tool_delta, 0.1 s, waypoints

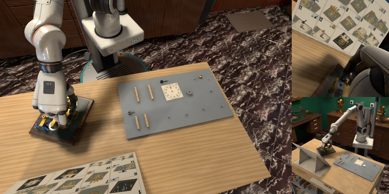R -265 596 251, 0 100 0, -4 0 -100, 8, tips 25 44 154, 26 84 156, 9 63 102, -14 59 90, -31 58 82. Base. Camera 661, 4 87 49, 100 -5 0

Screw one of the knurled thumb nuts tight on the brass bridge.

R501500499500499498503t502497500i499504500m500500500r500499500l501500500 B500500500
